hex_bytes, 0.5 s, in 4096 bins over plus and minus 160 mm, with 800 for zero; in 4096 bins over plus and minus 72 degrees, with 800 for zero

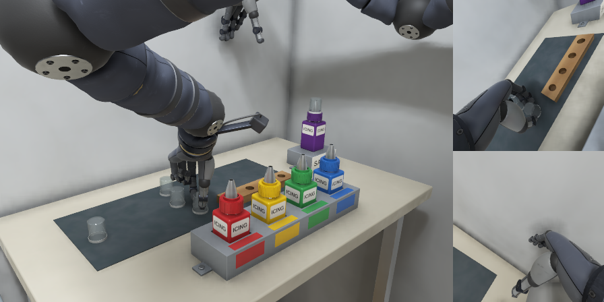R 35 60 957, 0 100 0, -70 0 72, 96, tips 15 -12 123, 21 106 124, 4 106 125, -13 107 122, -28 104 102. L -50 344 683, 0 100 -1, 25 -1 -97, 23, tips 15 -26 124, 24 -65 125, 7 -64 125, -10 -40 64, -21 -39 58. Camera 374, 0 34 94, 100 0 0

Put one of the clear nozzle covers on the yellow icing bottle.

80080080080080080000080080080080080080080080080080080080080080080087F8A84C88067FC767EB08047F38088008187FC7F581C8018027FE7C08017F57D2
